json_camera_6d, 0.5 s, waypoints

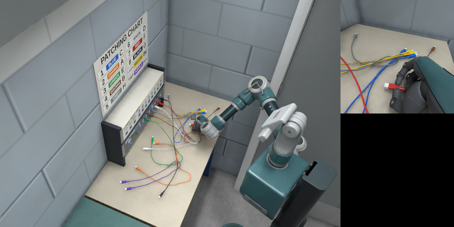R 134 73 1787, -50 37 79, 40 -71 58, 0, tips 18 36 106, 21 56 107, 7 45 63, -10 43 56, -22 42 51. Base. Camera 1345, 4 -69 -72
{"arm": {"position": [0.134, 0.073, 1.787], "rotation": [-0.770, -0.604, -0.206, 0.400, -0.708, 0.581], "gripper": 0.000, "thumb": [0.018, 0.036, 0.106], "index": [0.021, 0.056, 0.107], "middle": [0.007, 0.045, 0.063], "ring": [-0.010, 0.043, 0.056], "little": [-0.022, 0.042, 0.051]}, "base": [0.000, 0.000, 0.000]}

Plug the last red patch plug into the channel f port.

{"arm": {"position": [0.110, 0.006, 1.721], "rotation": [-0.770, -0.604, -0.206, 0.400, -0.708, 0.582], "gripper": 0.000, "thumb": [0.019, 0.042, 0.104], "index": [0.020, 0.051, 0.105], "middle": [0.007, 0.045, 0.063], "ring": [-0.011, 0.043, 0.056], "little": [-0.022, 0.042, 0.051]}, "base": [0.000, 0.000, 0.000]}
